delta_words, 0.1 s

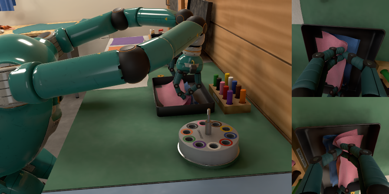R 114 380 864, -14 99 0, -99 -14 -4, 0, tips 0 -5 143, 12 7 145, -12 7 145. L 106 377 1041, -12 99 0, 99 12 5, 0, tips 0 13 142, 12 2 141, -12 4 144. Base. Camera 433, -3 40 92, 100 7 0

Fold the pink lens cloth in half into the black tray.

R right 9 down 10 tipaway 0t500522486i500482491m500482490 L right 9 down 10 away 1t500479489i500509495m500518489 B500500500
